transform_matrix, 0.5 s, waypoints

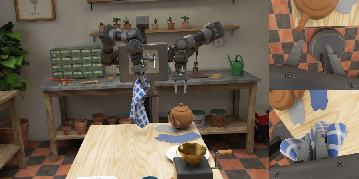R 637 0 1156, 3 24 -97, 94 -34 -5, 8. L 446 220 1062, 6 -3 -100, -25 -97 2, 42. Camera 2132 -11 1501, -97 -3 -24, -2 100 -5
right matrix: 0.342 0.939 0.033 0.637 0.910 -0.340 0.236 0.000 0.233 -0.051 -0.971 1.156; gripper: 0.008
left matrix: 0.967 -0.247 0.056 0.446 -0.246 -0.969 -0.033 0.220 0.062 0.018 -0.998 1.062; gripper: 0.042

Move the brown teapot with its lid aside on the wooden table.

right matrix: 0.349 0.937 -0.002 0.635 0.847 -0.315 0.428 -0.087 0.400 -0.151 -0.904 1.036; gripper: 0.006
left matrix: 0.996 -0.088 0.001 0.427 -0.088 -0.996 -0.004 0.200 0.001 0.004 -1.000 1.093; gripper: 0.039
